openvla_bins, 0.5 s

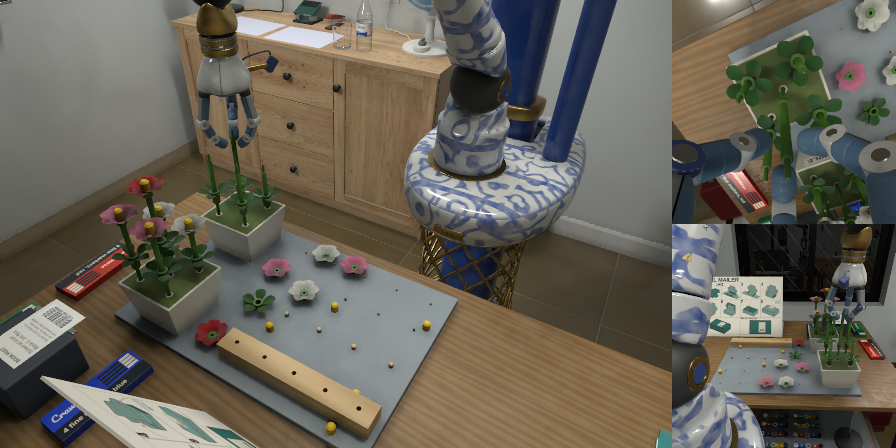R -184 -153 872, 1 82 58, 8 57 -81, 21, tips 0 -19 146, 16 10 146, -16 9 146. Base. Camera 1426, -1 -80 -60

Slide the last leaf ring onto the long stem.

129 109 113 128 128 128 123 128 114 128 139 134 128 116 135 128 128 128 128
